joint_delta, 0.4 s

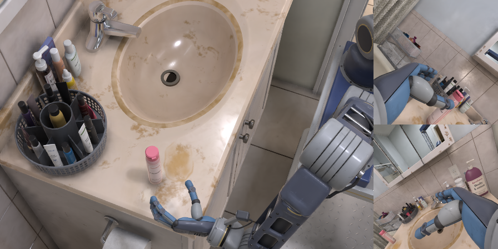R joints 52 1 0 134 83 87 -49, 527 -208 1129, 21 97 -15, 98 -21 -1, 81, tips 13 -10 103, 18 89 104, 3 90 105, -11 90 102. L joints 80 42 11 119 -75 -87 109, 541 483 986, 76 -64 14, -64 -77 -6, 71, tips 13 2 104, 18 -81 105, 3 -81 105, -10 -81 102. Torso joints 446. Camera 331 892 2070, 20 -46 -86, -93 -38 -1

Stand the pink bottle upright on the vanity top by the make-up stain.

L499501500503501499496501t500500500i500500500m500500500
